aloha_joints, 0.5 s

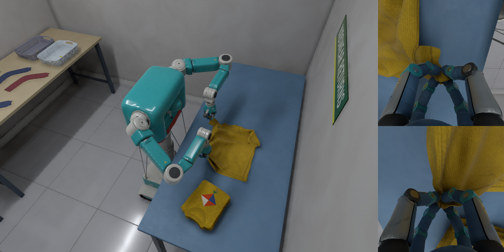R joints 58 39 -61 116 69 -98 126, 371 -129 93, 1 1 -100, 71 -70 0, 5, tips 0 -9 120, 9 0 119, 0 9 120, -8 0 119. L joints 81 50 -78 132 -95 83 -38, 314 141 155, 2 -1 -100, -72 -70 -1, 5, tips 0 10 120, 10 0 120, 0 -9 119, -8 0 120. Torso joints 467. Base. Camera 658 -967 1383, -27 60 -75, 93 37 -4
[1.421, 0.879, -1.365, 2.296, -1.659, 1.448, -0.664, 0.04, 0.000, 0.010, 0.120, 0.010, 0.000, 0.120, 0.000, -0.009, 0.119, -0.008, 0.000, 0.120, 1.009, 0.679, -1.061, 2.020, 1.201, -1.704, 2.201, 0.04, 0.000, -0.009, 0.120, 0.009, 0.000, 0.119, 0.000, 0.009, 0.120, -0.008, 0.000, 0.119, 0.467, 0.000, 0.000, 0.000]

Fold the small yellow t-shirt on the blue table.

[1.573, 1.010, -1.223, 2.216, -1.451, 1.544, -0.831, 0.00, 0.000, -0.013, 0.102, -0.023, 0.000, 0.090, 0.000, 0.023, 0.091, 0.024, 0.000, 0.090, 1.193, 0.751, -0.994, 2.047, 1.390, -1.731, 2.239, 0.00, 0.000, 0.012, 0.103, -0.022, 0.000, 0.092, 0.000, -0.023, 0.091, 0.022, 0.000, 0.091, 0.466, 0.000, 0.000, 0.000]
